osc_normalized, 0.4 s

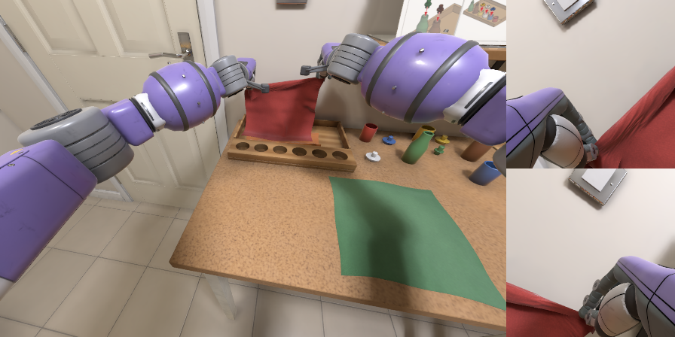R 831 -111 205, 64 -2 -76, 76 -3 65, 0, tips 14 51 120, 23 52 124, 4 56 126, -12 49 122. L 837 105 165, 65 -2 -76, -76 2 -65, 0, tips 14 -46 122, 17 -57 125, 4 -55 124, -12 -51 122. Base. Head 8 42. Camera 213 12 361, 74 10 -67, 14 -99 0

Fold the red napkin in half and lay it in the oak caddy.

[0.085, 0.003, -0.128, -0.011, -0.019, 0.004, 1.00, 0.000, 0.000, 0.000, 0.000, 0.000, 0.000, 0.000, 0.000, 0.000, 0.000, 0.000, 0.000, 0.091, 0.000, -0.133, 0.003, -0.019, -0.001, 1.00, 0.000, 0.000, 0.000, 0.000, 0.000, 0.000, 0.000, 0.000, 0.000, 0.000, 0.000, 0.000, 0.000, 0.000, 0.000, 0.000, 0.000]
